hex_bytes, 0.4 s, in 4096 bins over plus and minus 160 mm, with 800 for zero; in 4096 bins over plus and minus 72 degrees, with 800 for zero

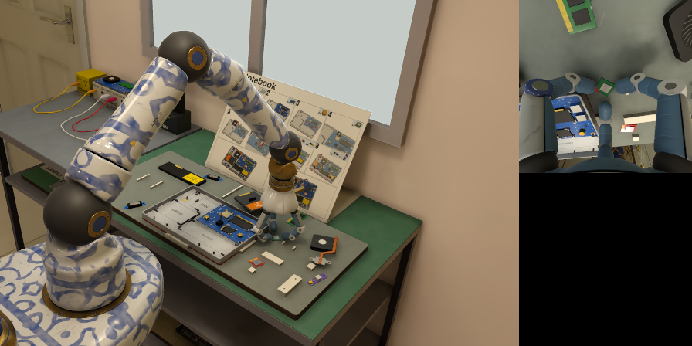R 92 791 1054, 0 100 0, 16 0 -99, 30, tips 0 -23 132, 20 11 133, -20 12 132. Base. Camera 812, 3 50 86, 100 -7 0

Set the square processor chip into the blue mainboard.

803801842800800800C99800800800800800800800800800800800800
